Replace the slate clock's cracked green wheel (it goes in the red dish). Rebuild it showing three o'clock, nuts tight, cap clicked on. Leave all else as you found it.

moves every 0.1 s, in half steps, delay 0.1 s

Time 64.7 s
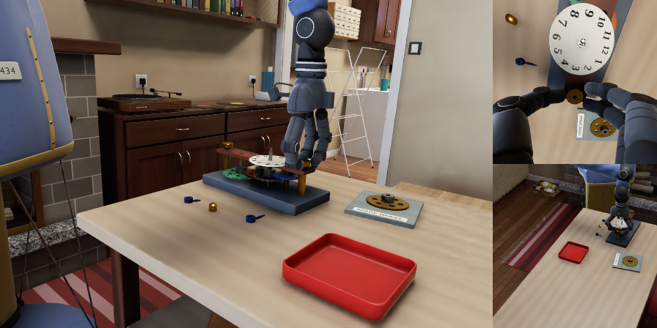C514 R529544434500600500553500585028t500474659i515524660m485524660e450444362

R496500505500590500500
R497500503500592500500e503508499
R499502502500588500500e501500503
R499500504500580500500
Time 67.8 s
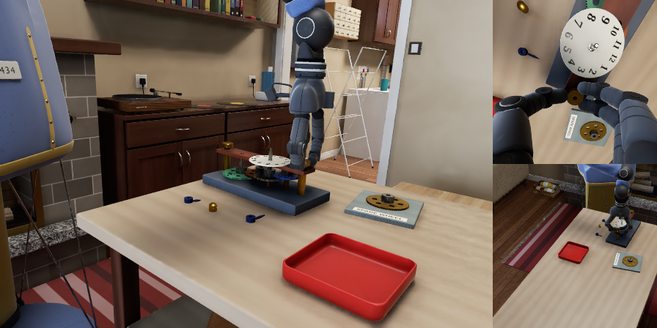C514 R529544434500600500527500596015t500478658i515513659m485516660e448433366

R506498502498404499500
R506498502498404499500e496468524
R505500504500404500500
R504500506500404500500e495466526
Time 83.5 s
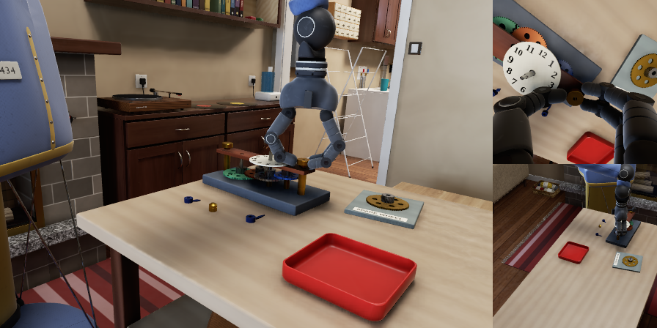C514 R530544435500600500598500483021t500475659i515519660m485519660e450444362

Ri500495500
Ri500495500
Ri500495500
Rt500502500i500500499m500499500
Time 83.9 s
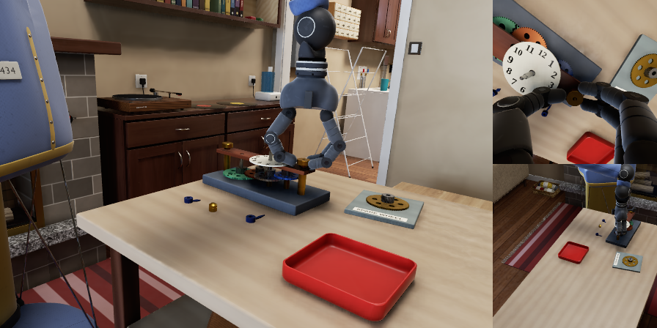C514 R530544435500600500598500483020t500475659i515514661m485520660e450444362

Rt500504499i500499499m500497499
Rt500505498i500498498
R499500502500490500500e497482508
R499500502500470500500t500505498i500497498m500497498e493464513
R497498501499444497500m500497498
R500498500501422498500t500506498i500497499m500496499
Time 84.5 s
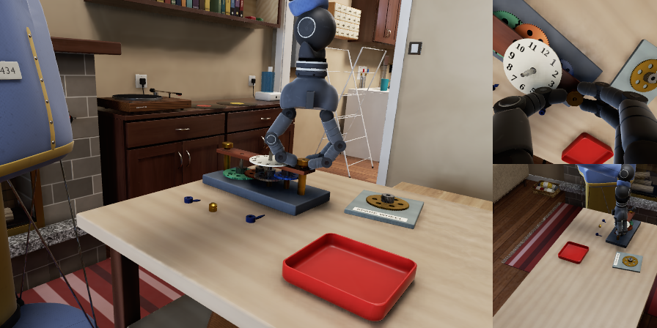C514 R530544435499600500600501493016t500477658i515513659m485518660e449440364

R500500500500408500500t500507497i500496498m500495498
R502500501498402499500
R503498499498402499500e496470518
R503498499500402500500
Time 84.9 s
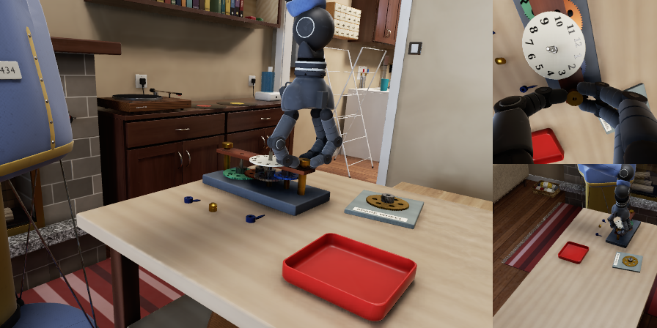C514 R529544434500600500583500556015t500477659i515512659m485517659e448436365

R504498499500402500500m500497498e496470518
R506500500500404500500
R506500502500404500500
R506498502498402499500e495466526
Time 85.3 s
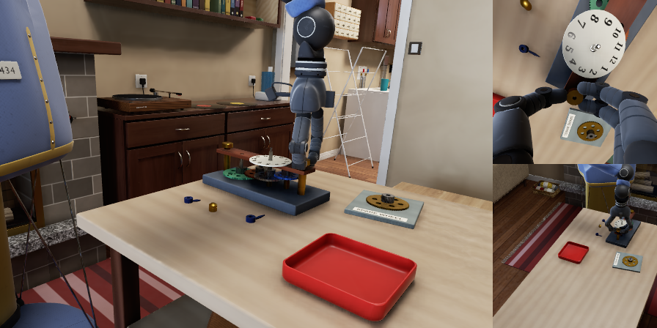C514 R529544434500600500522500597015t500477658i515513659m485516659e447429368

R508498503498402499500
R507498505500402500500e496466528
R507500505500402500500e496466528
R506500506498400499500e496466530
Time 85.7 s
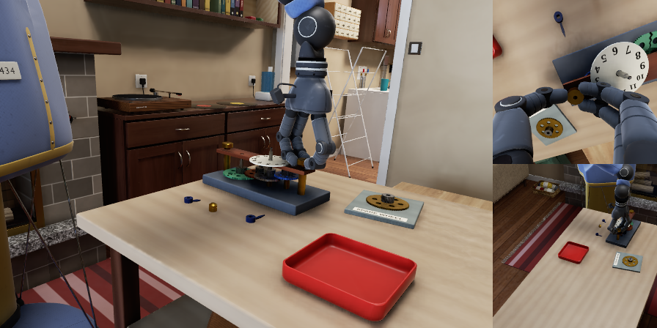C514 R530544434500600500450500587015t500478658i515515660m485516659e445422372

R506500508498398499500e495468532
R506500508500398500500e492466533
R504500508500398500500
R503498510498398499500
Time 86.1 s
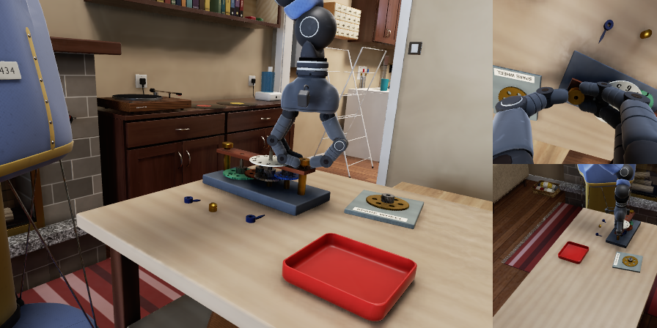C514 R530544434500600500404500527015t500479658i515516660m485517659e444415378

R503500510498398499500i500493498
R502500511500396500500e492464540
R500500511500396500500m500496499e491462543
R500500511500398500500e491466543
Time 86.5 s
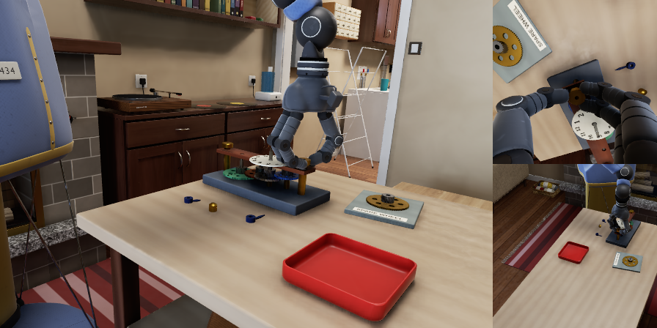C514 R530544434500600500413500451015t500480658i515517660m485518659e442407385

R499500508500398500500e490470541
R499500508501400498500i500492497m500495498e492476535
R499500508501404498500i500490496e496488518
R499500508500406500500e502498507
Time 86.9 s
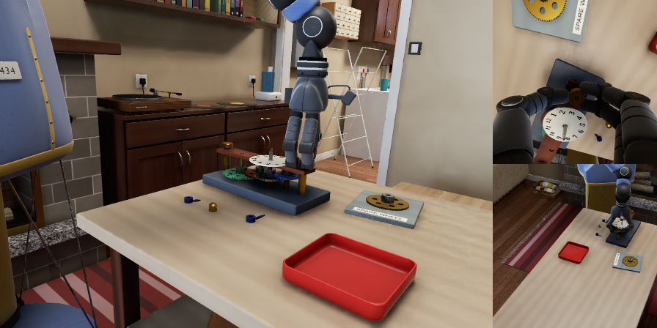C514 R530543434500600500472500404015t500480658i515516660m485518659e440400394

R498500506498406499500t500503498e504502501
R498500506498406499500e502502501
R498500506500406500500e501502503
R498500506500420500500i500493497e502504501
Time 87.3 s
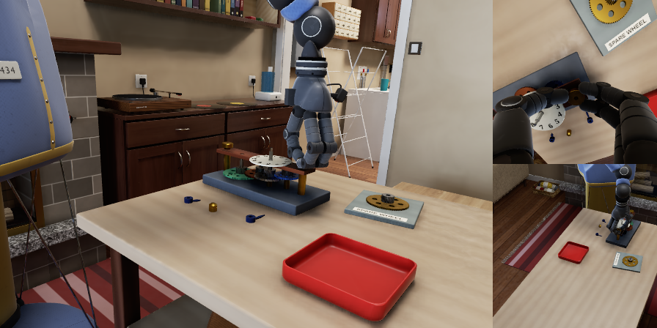C514 R530543434500600500534500406015t500479658i515515660m485518659e439400394

R500498506500454500500e505508493
R500496506e506510489
R500496506e504510489
R500496506e503510491
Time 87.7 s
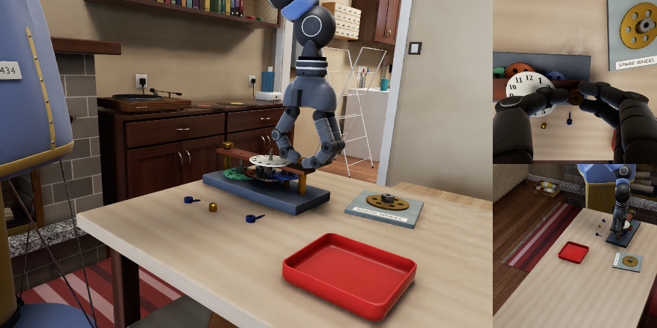C514 R530543434500600501573501431015t500479658i515514660m485517659e439401392

R500496506e504508495
hold
hold
R498492506e501502496
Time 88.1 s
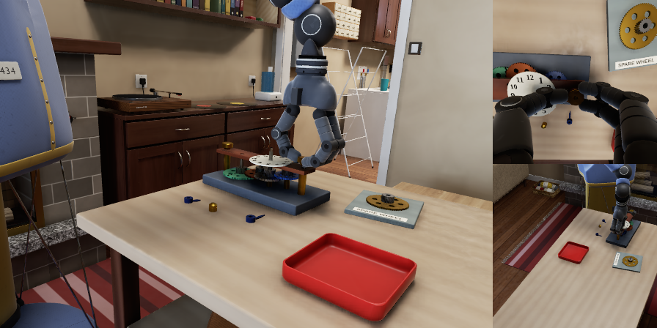C514 R530543434500600501573501431015t500479658i515514660m485517659e440402390

R498484506e500504489
R500478500500508500500e502512477
R500478489498522499500e503524461
R497486471500552500500e508550429
